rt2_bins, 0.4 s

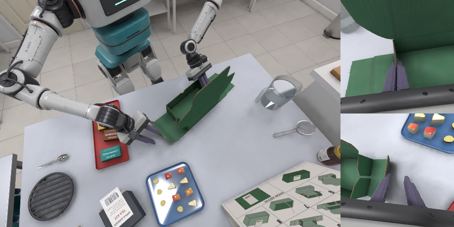R 564 -242 813, 34 39 -86, 0 -91 -41, 40. L 567 126 794, 67 1 -74, 0 -100 0, 2. Base. Camera 800 -339 1496, -36 29 -88, 68 73 -4

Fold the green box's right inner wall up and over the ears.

0 128 143 112 137 127 129 175 128 128 128 128 128 128 255 128 128 128
